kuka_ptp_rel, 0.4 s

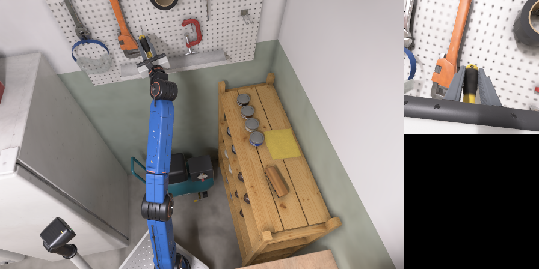R joints -27 14 41 -126 -38 -49, 913 405 1506, 54 83 17, 82 -56 13, 29. Camera 285 -388 2264, 41 34 -85, 57 -82 -5

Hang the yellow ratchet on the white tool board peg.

PTP_REL {A1 0.92, A2 -1.44, A3 9.12, A4 26.80, A5 3.87, A6 -29.76}
GRIP(18.2)
